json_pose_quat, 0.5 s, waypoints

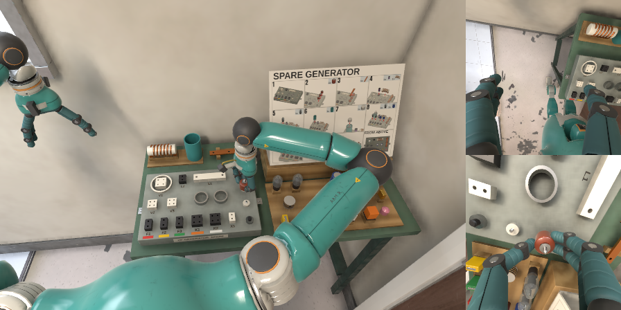R 418 -258 894, 2 0 -100, 97 25 2, 22, tips 0 -20 145, 12 19 146, -12 20 146. L 507 216 1110, 0 0 -100, 0 -100 0, 126, tips 0 75 145, 12 -74 147, -12 -74 147. Base. Camera -87 -134 1621, 65 -11 -75, -18 -98 -1
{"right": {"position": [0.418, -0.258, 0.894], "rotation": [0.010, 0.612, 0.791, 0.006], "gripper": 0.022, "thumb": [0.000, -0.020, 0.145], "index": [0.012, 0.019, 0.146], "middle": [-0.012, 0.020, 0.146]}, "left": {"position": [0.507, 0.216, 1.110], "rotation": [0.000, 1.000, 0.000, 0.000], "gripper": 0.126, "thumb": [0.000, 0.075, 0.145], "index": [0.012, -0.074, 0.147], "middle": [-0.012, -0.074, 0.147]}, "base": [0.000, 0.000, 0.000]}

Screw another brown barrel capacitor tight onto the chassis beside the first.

{"right": {"position": [0.420, -0.256, 0.893], "rotation": [0.009, 0.945, 0.326, 0.002], "gripper": 0.007, "thumb": [0.000, -0.005, 0.140], "index": [0.012, 0.008, 0.142], "middle": [-0.012, 0.005, 0.141]}}
